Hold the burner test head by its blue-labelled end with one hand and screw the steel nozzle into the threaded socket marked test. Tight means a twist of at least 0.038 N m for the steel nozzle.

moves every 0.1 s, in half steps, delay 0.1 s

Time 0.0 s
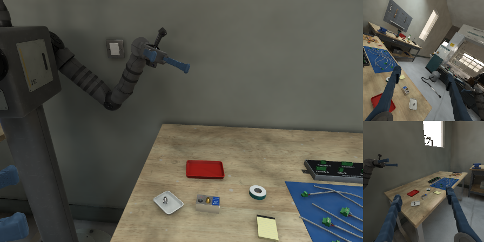C524 R438557315579507561561494421124e341591334 L490532443550507414421463451124e410592522

hold
R508504506500502503500
R517512517498506507492
R537528534496510514500
R556544553495518522486
R573556567495522528500
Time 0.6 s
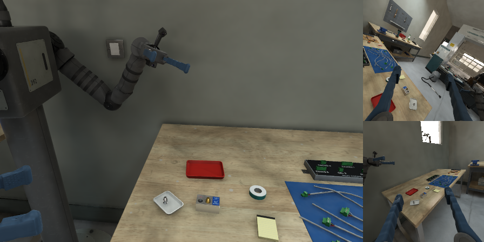C524 R443560318581512558558496419112e342592335 L490532443550507414421463451124e410592522

R582562577495526531494e517534538
R585566580493528532500e523530533
R586566582493528532494e528524526
R585566580492528533500e533514517
R585566580492528533494e543508508
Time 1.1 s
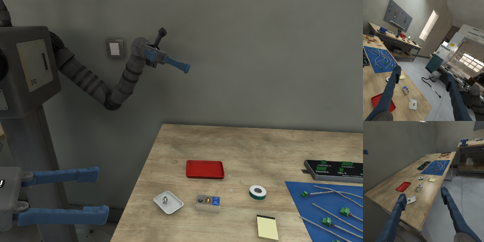C524 R461574335585535540541505409098e345599342 L490532443550507414421463451124e410592522

R585566580492528533500
R585564580493528532493
R586564582495528534500e577478476
R586566582493528535494e587454454
R579562577493526532500e592436442
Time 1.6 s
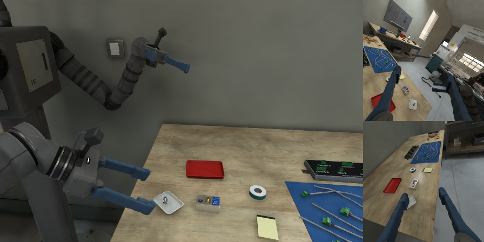C524 R481588353579557521520508402081e358599342 L490532443550507414421463451124e410592522

R569556568492522528500e593414431
R560550561495520525494e597388422
R555548555494518524500e605372429
R553548549495520525500e613376453
R552548545497520524494e616394485
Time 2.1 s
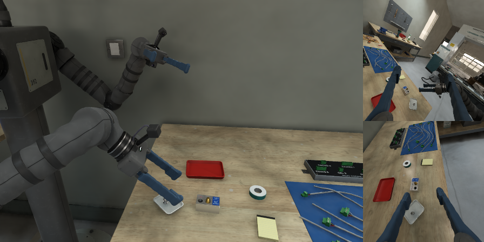C524 R496600369568573506502506400074e379579327 L490532443550507414421463451124e410592522

R556548547495520525500e623416518
R561552553495522528500e631436548
R558546553495520525500e617458563
R548534543496516520500e590474559
R528520526496510511500e554488541
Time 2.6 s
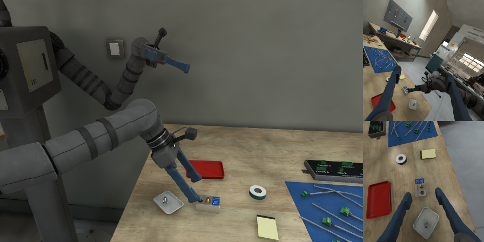C524 R509611380553585493485502401068e407562331 L490532443550507414421463451124e410592522

R513508512
hold
hold
R501502502500498500497
R503508500
R507518499500500500495e504498502
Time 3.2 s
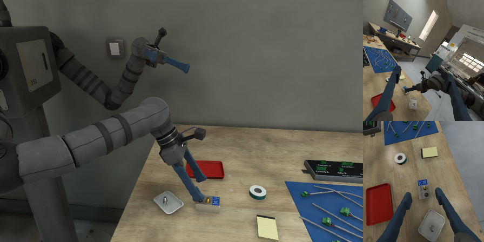C524 R511612383549586491482500402068e414560337 L490532443550507414421463451124e410592522

R511530498e505494503
R516540497e510492505
R517542496e511492507
R517542496e511494507
R517536496e511498509
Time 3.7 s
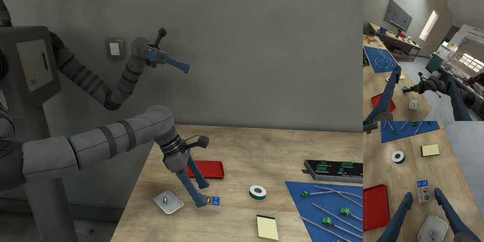C524 R514619382549587491482500402063e415559338 L490532443550507414421463451124e410592522

R517532496e509498511
R514526498e509498508
R510520499500500500463e508496506
R506510500e505496503
hold
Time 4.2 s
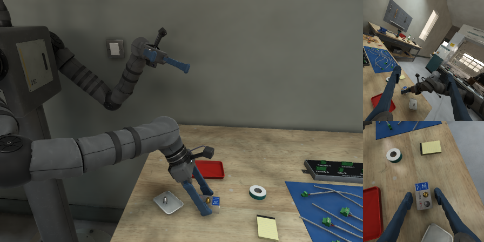C524 R517626381549587491482500402063e418559340 L490532443550507414421463451124e410592522

hold
hold
hold
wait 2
R498490501500498500500
R497480503500494500500
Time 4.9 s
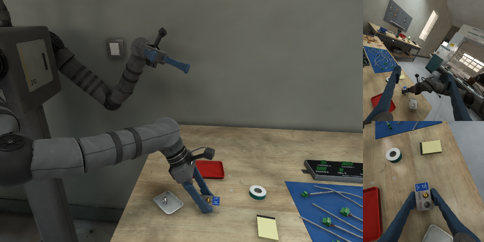C524 R518626381549587491482500402039e418558340 L490532443550507414421463451124e410592522

R492464509500484500500
R484456519500472500500
R475456532500450500500
R464466544501432502500 L500502500500500500497
R455476549501420502500 L500516497504504499500
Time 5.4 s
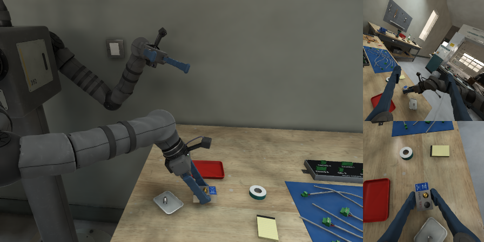C524 R514619385550587501504499400039e416555336 L490532443550507414421463451124e410592522

R452484554503414500500 L499538493511508498489
R450490556503412500500 L498574486521516497500
R449496557503412500500 L497604481529522497491
R450500556502412499500 L497626479534526494500e500494537
R450502556500412500500 L496636477537528494491e505490533
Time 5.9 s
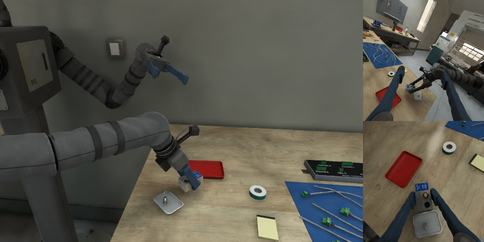C524 R504617397538587531564500423039e411552330 L489545440542517411415471455104e410592527

R449506557500410500500 L500642487540528495500e510482533
R507494496500516500500 L495500504500500500500
hold
hold
L502504509
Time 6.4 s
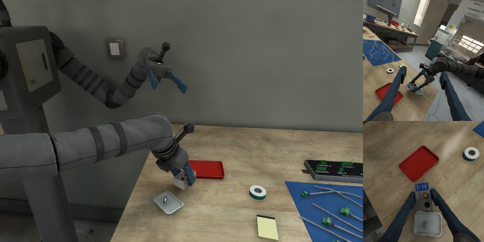C524 R501617400532587538576500435039e412551330 L488550437538521410413474458095e410592528

hold
R500498503 L498500504500500500500
L498498504e497504487
Le496506480
hold
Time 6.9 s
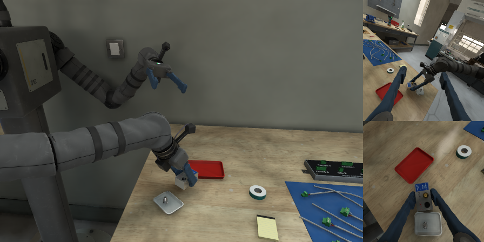C524 R502617400534587536573500432039e411551329 L488550438538521410413474457095e410592528

hold
R500500500 L501500502
hold
R499500498 L500500500
L500502500
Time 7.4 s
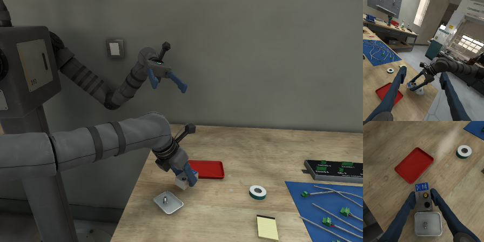C524 R502617400534587536573500432039e411551330 L488550437538521410413474458095e409593525

L505514496504502499500
L511544488514504498500e503498492
L521586479527510495500e507496484
L524632469540518495500e509494474
L520668465550526494500e514490470
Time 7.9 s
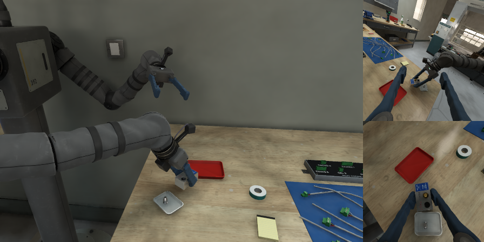C524 R502617400534587536573500432039e411551329 L491560435535530411411480459095e410593524

L510690468554534493500e515488466
L495694475556540494500e515486466
L483684486551542495500e515486469
L474656494544540496500e513486473
L473618499533532498500e510490478
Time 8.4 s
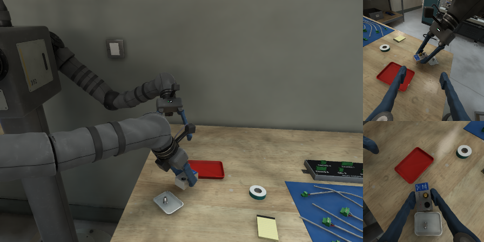C524 R502617400534587536573500432039e411551329 L491601429513561422402498481095e413590517

L480574501521522500500e508492485
L489536502e503494492
L497512503506504500500
hold
hold
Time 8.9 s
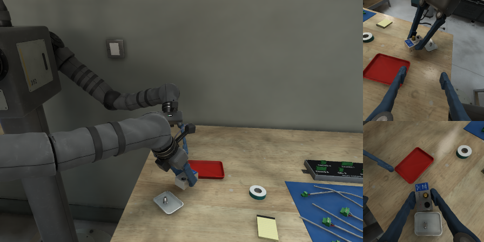C524 R502617400534587536573500432039e411551329 L488614429504570429400500494095e414589514

hold
R492500509500484500500
R482502518500468500500
R467504536500444500500
R457506545500426500500
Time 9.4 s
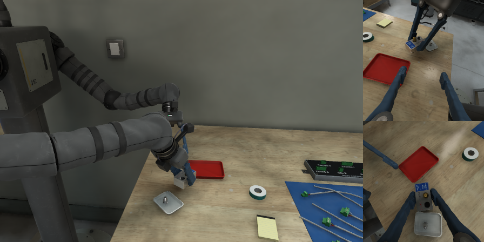C524 R500617402530587540581500441039e411551330 L488613429504571429400500494095e414588514

R451512553500414500500
R451518553500414500500
R458522544500428500500
R470524533500446500500
R482528518500468500500
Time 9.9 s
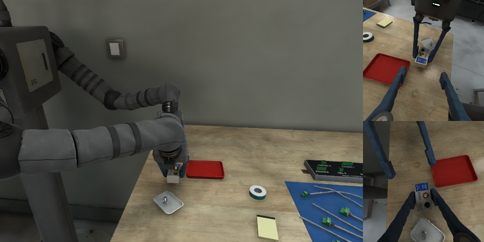C524 R490621413502587550600500496039e418551336 L488613429504571429400500494095e414588514

R491528508500484500500
R497524503
R500520500500498500522
hold
hold
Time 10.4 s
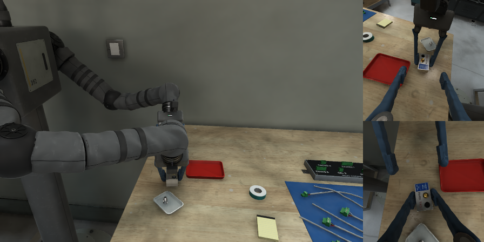C524 R489626414497587550600500507039e420553340 L488613429504571429400500494095e414588514

hold
hold
hold
R500498500
R499488496
R501474489500500500504
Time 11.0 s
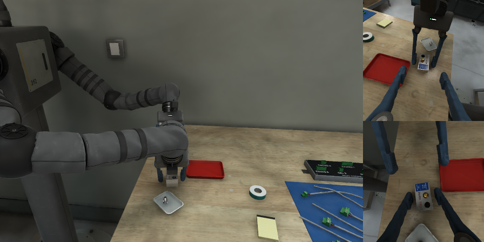C524 R489627414497587549600500507062e420553340 L488613429504571429400500494095e414588514

R502454477500502500500
R504440470500506500500
R504442468496520501500
R502458469493538504495
R502478469487560506500
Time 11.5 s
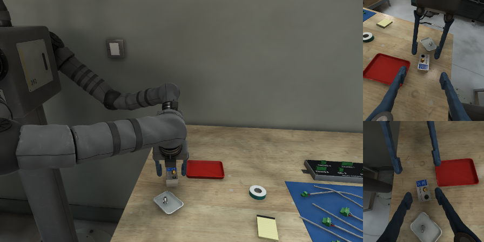C524 R489616409500588548600500500066e418549336 L488613429504571429400500494095e414588514

R501490467484576506492
R500498469484584506500
R500500469484588506492
R500500469484588509500
R500500469486588512497
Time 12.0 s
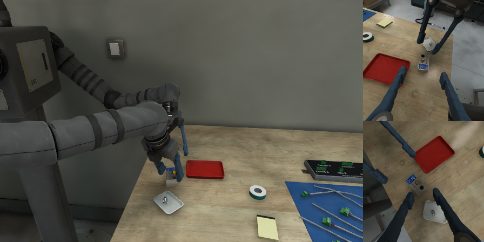C524 R489614402520593531583501444054e412546329 L488613429504571429400500494095e414588514

R498500467489588515500
R498500467490590516496
R497500469492590518500
R497500471492588518497
R497500469494588518500
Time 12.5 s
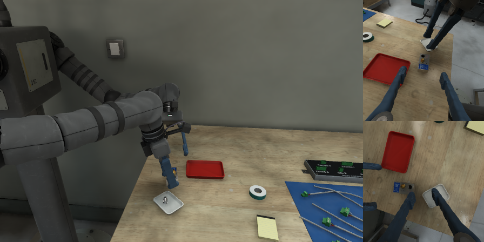C524 R488614395522597509529502404045e414545330 L488613429504571429400500494095e414588514

R495498470497588518496
R495498470501588520500
R494500471504586520497
R495500473506586519500
R494504474506584516495
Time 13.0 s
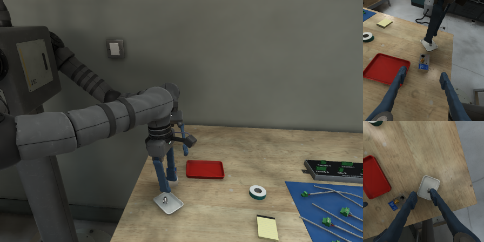C524 R487614388509600498462502407037e418545334 L488613429504571429400500494095e414588514

R495512478506570513500
R497524484503550510500
R498528491502526506500
R500528497500512503500
R500518500
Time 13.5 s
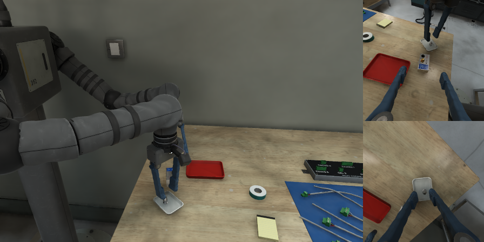C524 R486618384500600500427500431032e419548336 L488613429504571429400500494095e414588514

R500508500500500500497
hold
hold
hold
hold
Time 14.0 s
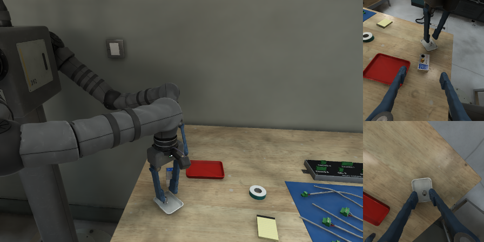C524 R486620384500600500427500432030e418549336 L488613429504571429400500494095e414588514

hold
hold
R500510500500500500496 L500506494500500500491
R499518498500500500493 L501516489500498500474e499502498
R499528498 L502528480e499502498
R499532498 L500536476502498499467e500500500
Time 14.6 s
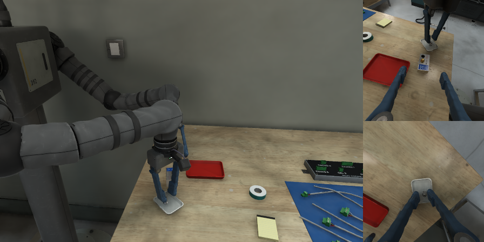C524 R486622384500600500427500432022e418550336 L488615428504571429400500494095e414589513

R499530498 L502538472e502498499
R499524498 L502536472499498498500e504496499
R499514498 L503534473e506494498
L502530475e506492498
L502524477
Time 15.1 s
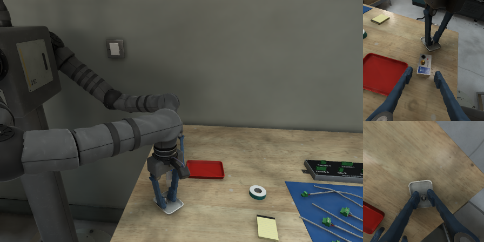C524 R486627384500600500427500432022e418553337 L488622422505571430400500493062e415588513

R500500500500500500478 L501516483500500500464
L501508492
hold
hold
hold
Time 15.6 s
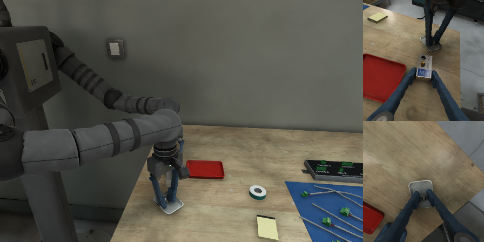C524 R486627384500600500427500432014e418553337 L488626419505571429400500493039e416587512

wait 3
R500490500
R497478503500502500500
R498462510500510500500
R501454523500522500500
R512454551500546500500
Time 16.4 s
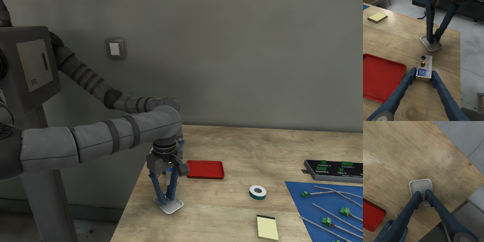C524 R486624384500600500426500433013e418551336 L488626419505571429400500493039e416587512

R518462574500568500500 L502502499
R524470590498580501500
R523478588498580501500
R516494571500560500500
R509512548500538500500e520506533 L500502500
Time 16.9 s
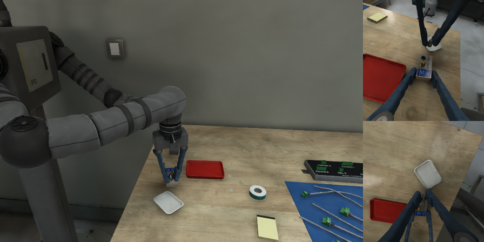C524 R490615400500600500403500475013e426552346 L488626419505571429400500493039e416587511

R504522526e509502516
R502520514502506499500
R501512507
hold
hold
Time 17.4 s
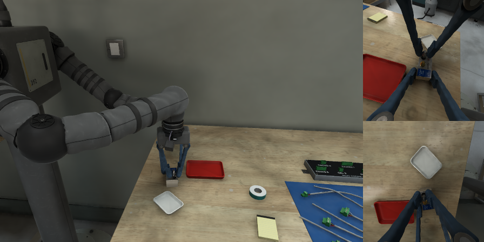C524 R491618406500600500400500492013e429553351 L488626419505571429400500493039e416587511

hold
hold
R499504498
R499508498
R499510498
R500510500
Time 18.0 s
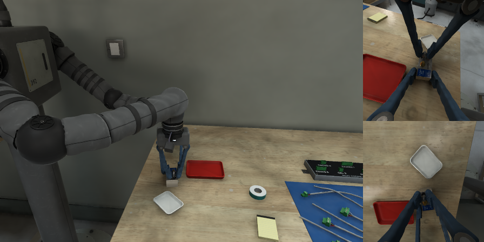C524 R491619406500600500400500492013e428554351 L488626419505571429400500493039e416587511

R500510500
R500508500
R502508499
R500506500
R500506500
R500500500 L500500500500500500500
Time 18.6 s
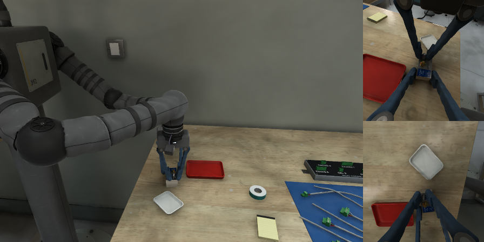C524 R491621406500600500400500492013e428555351 L488626419505571429400500493039e416587511

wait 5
R498500501500526500500
R497500500500552500500e498504501
R496500501500570500500e500502500
R496500501500574500500e498504501
R496500501500574500500e500502500
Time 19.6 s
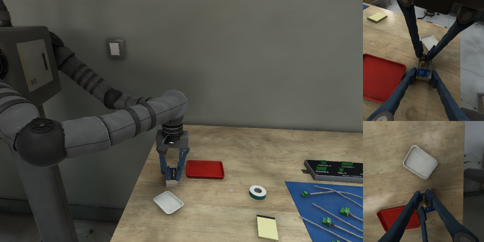C524 R490621406500600500401500516013e428555351 L488626419505571429400500493039e416587511

R496502501500570500510e500498500
R498502501500550500507
hold
R500500500
hold
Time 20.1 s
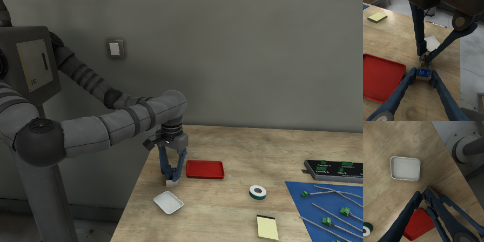C524 R490621407500600500418500557013e428555350 L488626419505571429400500493039e416587511

R500500500
R500500500500492500500
R503500497498456501500
R505498496498416501500
R506496495500386500500
